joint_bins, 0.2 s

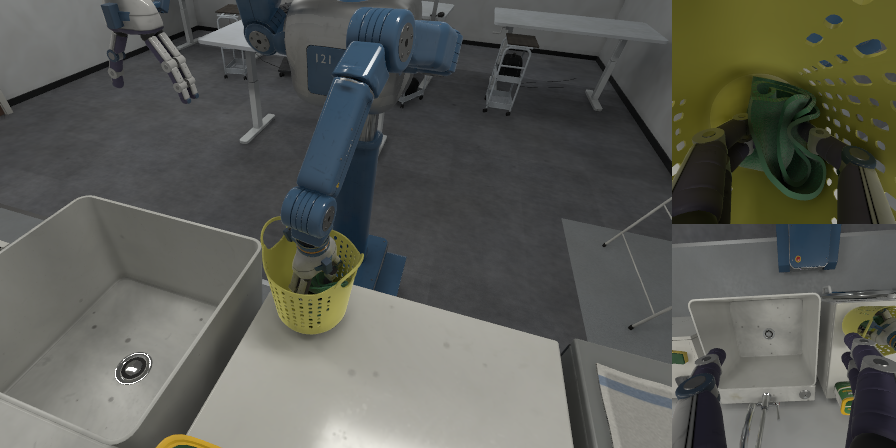R joints 161 0 84 0 -76 -90, 547 -225 392, 0 0 -100, 0 100 0, 126, tips 0 -75 146, 12 74 147, -12 74 147. L joints 113 -15 66 8 -55 -22, 600 109 40, -16 2 -99, -85 50 15, 31, tips 0 24 146, 12 -24 147, -12 -23 147. Torso joints 774. Camera 1067 277 650, -72 -21 -66, -31 95 4

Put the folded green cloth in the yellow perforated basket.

128 128 128 128 128 128 255 128 128 128 128 128 128 128 128 128 128 128 128 128 128 128 63 128 128 128 128 129 128 128 128 128 128
